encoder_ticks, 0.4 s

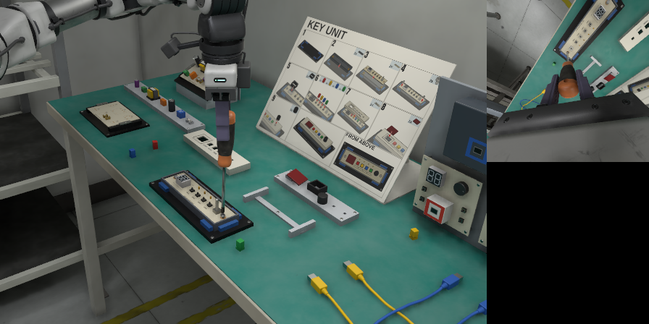R joints -22 97 77 119 79 97 119, 565 -260 204, 1 -2 -100, 61 79 0, 31. Torso joints 640. Base. Camera 101 -936 602, 52 70 -49, 81 -59 2
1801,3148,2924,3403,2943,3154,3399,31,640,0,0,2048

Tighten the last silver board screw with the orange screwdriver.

1796,3208,2957,3401,2910,3109,2800,22,640,0,0,2048
